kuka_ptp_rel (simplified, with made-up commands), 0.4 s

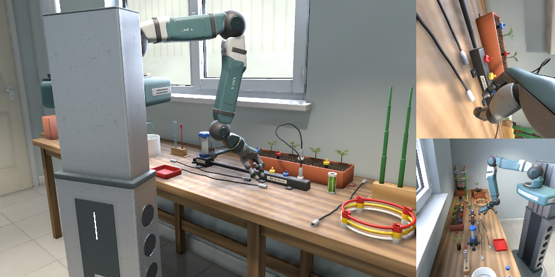R joints 50 74 119 -61 -46, 331 -346 56, -14 -52 -84, 97 -26 0, 14, tips 15 26 124, 15 67 125, 6 43 74. Torso joints 793. Base. Camera -791 -603 459, 90 37 -22, 37 -93 -2

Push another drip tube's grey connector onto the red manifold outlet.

PTP_REL {A1 0.18, A2 0.87, A3 -0.64, A4 -0.22, A5 -0.09}
GRIP(14.0)
